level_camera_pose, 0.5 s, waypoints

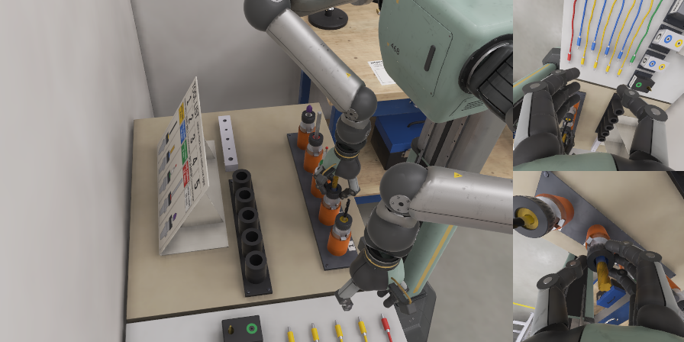R 214 950 792, -4 100 5, -75 -6 65, 36, tips 0 -24 144, 23 19 145, 0 29 147, -23 17 144. L 211 816 414, 0 100 1, -93 0 -36, 56, tips 0 38 145, 23 -36 146, 0 -36 147, -23 -36 146. Base. Camera 1951, 1 74 67, 100 -1 0
R554737448496600505425494565036t500500500i500500500m500500500r500500500 L553704354500600501407500464056t500500500i500500500m500500500r500500500 B500500500

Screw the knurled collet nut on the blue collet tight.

R552738448503600507525492596021t500519493i500494499m500481495r500497500 L553704354500600500407501464056i500499500
